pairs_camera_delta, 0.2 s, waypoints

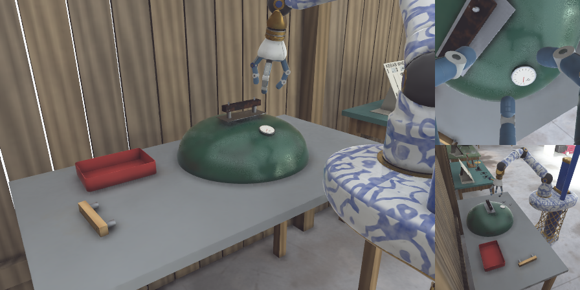R 159 -195 1120, -9 85 53, 68 43 -59, 68, tips 0 -43 146, 36 20 146, -35 21 147. Base. Camera 481, -3 -93 -36

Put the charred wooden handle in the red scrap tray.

position x=-50 y=+4 z=+23 rotation rx=+2.2 ry=+4.6 rz=+4.5 grip=+2 thumb thumb_x=+0 thumb_y=+0 thumb_z=+0 index index_x=+1 index_y=+1 index_z=+0 middle middle_x=-2 middle_y=+0 middle_z=+0 | base forward=+0 left=-1 turn_left=+0.0
